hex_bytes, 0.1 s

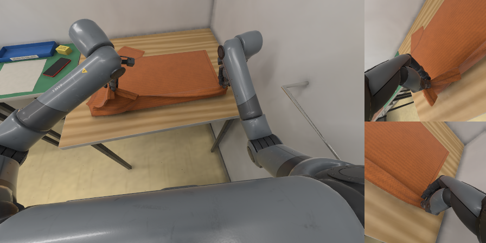R 199 493 486, 8 94 -33, -16 34 93, 0, tips 18 43 121, 25 59 125, 6 60 125, -13 53 121. L -267 406 397, -23 94 -24, 19 -20 -96, 0, tips 16 -37 124, 24 -52 125, 6 -52 124, -13 -48 121. Base. Camera 564, 0 86 50, 100 0 0

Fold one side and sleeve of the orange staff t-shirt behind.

7FA8287FF800800800FFF8008008008008008008008008008008008008057A58047D5805849FFF800800800800800800800800800800800800800800800
